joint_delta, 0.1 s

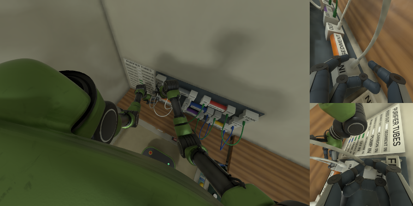R joints -42 27 80 12 -94 0, 561 266 1115, 49 65 -58, 53 30 79, 0, tips 0 -2 142, 12 14 144, -12 -22 98. L joints 23 17 59 11 -81 -79, 565 288 883, 38 -67 -65, -46 47 -75, 14, tips 0 24 146, 12 -36 147, -12 22 98. Torso joints 806. Base. Camera 92 34 1795, 43 24 -87, 49 -87 0

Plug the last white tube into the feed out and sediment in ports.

R501503497500502500500t500529479i500475486m500500500 L500502497500501500501t500500500i500500501m500500500 B500500500
